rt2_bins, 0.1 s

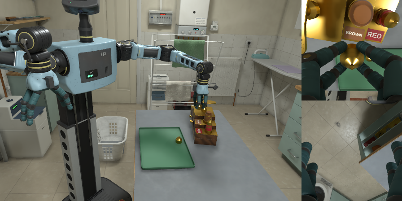R 327 -372 393, 0 0 -100, 0 100 0, 112, tips 19 -66 131, 19 66 131, -19 66 131, -19 -66 131. L 511 391 197, 0 -1 -100, 67 -75 0, 12, tips 19 14 130, 19 -14 130, -19 -15 130, -19 15 131. Base. Camera 936 -655 707, -54 74 -41, 80 60 4

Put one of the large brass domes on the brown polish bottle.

0 128 128 128 128 128 128 0 128 128 128 128 128 128 128 128 128 128 128 128 135 132 125 128 128 128 254 128 128 128 128 128 128 128 128 128 128 128 128 128 128 128
